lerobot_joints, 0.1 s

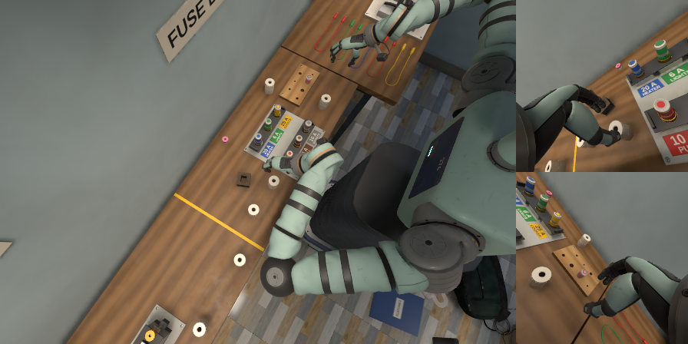R joints 43 95 -43 134 76 -63 73, 426 -299 151, 0 0 -100, 99 16 0, 47, tips 12 10 105, 18 69 106, 3 69 106. L joints 58 51 -57 133 87 -137 149, 423 150 115, 0 -1 -100, -95 -32 0, 47, tips 13 -10 104, 18 -69 105, 3 -69 105. Torso joints 251. Base. Camera 370 397 860, 14 -27 -95, -86 -51 2
{"right_j1.pos": 42.8, "right_j2.pos": 95.4, "right_j3.pos": -42.7, "right_j4.pos": 133.5, "right_j5.pos": 76.3, "right_j6.pos": -63.1, "right_j7.pos": 73.0, "right_grip.pos": 58, "right_thumb_x.pos": 12.2, "right_thumb_y.pos": 9.8, "right_thumb_z.pos": 104.7, "right_index_x.pos": 17.9, "right_index_y.pos": 69.0, "right_index_z.pos": 105.8, "right_middle_x.pos": 3.1, "right_middle_y.pos": 69.3, "right_middle_z.pos": 105.6, "left_j1.pos": 58.5, "left_j2.pos": 50.8, "left_j3.pos": -56.8, "left_j4.pos": 132.8, "left_j5.pos": 87.3, "left_j6.pos": -137.3, "left_j7.pos": 149.3, "left_grip.pos": 58, "left_thumb_x.pos": 13.0, "left_thumb_y.pos": -9.6, "left_thumb_z.pos": 104.1, "left_index_x.pos": 17.7, "left_index_y.pos": -68.8, "left_index_z.pos": 104.8, "left_middle_x.pos": 3.3, "left_middle_y.pos": -69.5, "left_middle_z.pos": 105.0, "t1.pos": 250.7, "forward.pos": 0.0, "left.pos": 0.0, "turn_left.pos": 0.0}

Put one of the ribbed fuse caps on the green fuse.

{"right_j1.pos": 42.9, "right_j2.pos": 95.4, "right_j3.pos": -42.7, "right_j4.pos": 133.4, "right_j5.pos": 76.4, "right_j6.pos": -63.1, "right_j7.pos": 72.9, "right_grip.pos": 58, "right_thumb_x.pos": 12.2, "right_thumb_y.pos": 9.5, "right_thumb_z.pos": 104.7, "right_index_x.pos": 17.9, "right_index_y.pos": 69.2, "right_index_z.pos": 105.8, "right_middle_x.pos": 3.2, "right_middle_y.pos": 69.3, "right_middle_z.pos": 105.6, "left_j1.pos": 55.1, "left_j2.pos": 52.2, "left_j3.pos": -57.4, "left_j4.pos": 132.1, "left_j5.pos": 83.3, "left_j6.pos": -135.8, "left_j7.pos": 149.5, "left_grip.pos": 59, "left_thumb_x.pos": 13.0, "left_thumb_y.pos": -9.9, "left_thumb_z.pos": 104.1, "left_index_x.pos": 17.7, "left_index_y.pos": -68.9, "left_index_z.pos": 104.6, "left_middle_x.pos": 3.3, "left_middle_y.pos": -69.5, "left_middle_z.pos": 105.0, "t1.pos": 250.6, "forward.pos": 0.0, "left.pos": -0.1, "turn_left.pos": 0.0}
